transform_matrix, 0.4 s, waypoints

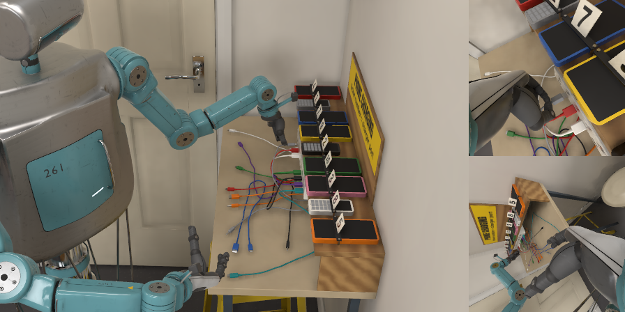R 433 124 201, -59 78 21, 35 48 -80, 96, tips 15 -12 123, 21 106 124, 4 106 125. L 206 711 82, 55 -12 -83, 57 -66 48, 0, tips 17 -38 107, 19 -52 109, 6 -45 62. Base. Camera 1093 -535 1072, -55 62 -56, 75 67 0
right matrix: 0.723 0.353 -0.594 0.433 0.403 0.482 0.778 0.124 0.561 -0.802 0.206 0.201; gripper: 0.096; thumb: 0.015 -0.012 0.123; index: 0.021 0.106 0.124; middle: 0.004 0.106 0.125
left matrix: 0.611 0.575 0.545 0.206 0.737 -0.664 -0.125 0.711 0.290 0.478 -0.829 0.082; gripper: 0.000; thumb: 0.017 -0.038 0.107; index: 0.019 -0.052 0.109; middle: 0.006 -0.045 0.062
base: 0.000 0.000 0.000

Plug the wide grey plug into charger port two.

right matrix: 0.723 0.354 -0.594 0.432 0.403 0.482 0.778 0.125 0.561 -0.802 0.205 0.201
left matrix: 0.617 0.552 0.561 0.211 0.737 -0.656 -0.164 0.717 0.277 0.514 -0.811 0.082; thumb: 0.019 -0.049 0.100; index: 0.022 -0.041 0.101; middle: 0.006 -0.045 0.063
